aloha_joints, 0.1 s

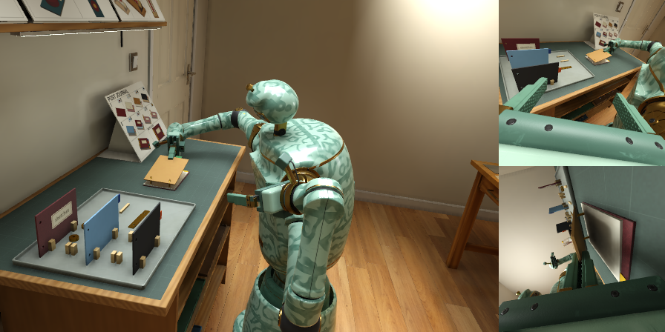R joints 121 90 -120 93 -37 89 -38, 464 -368 61, 15 96 -22, -8 -21 -97, 3. L joints 38 47 63 137 -93 130 -41, 301 308 245, 46 -83 -32, -87 -49 1, 110. Torso joints 164. Base. Camera 519 1095 632, -23 -90 -37, -97 21 11
[0.664, 0.819, 1.104, 2.395, -1.615, 2.270, -0.710, 1.00, 2.116, 1.570, -2.101, 1.622, -0.638, 1.560, -0.657, 0.03, 0.164, 0.000, 0.000, 0.000]

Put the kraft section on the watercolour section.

[0.664, 0.819, 1.103, 2.395, -1.615, 2.270, -0.709, 1.00, 2.109, 1.566, -2.103, 1.617, -0.647, 1.557, -0.659, 0.00, 0.163, 0.000, 0.000, 0.000]
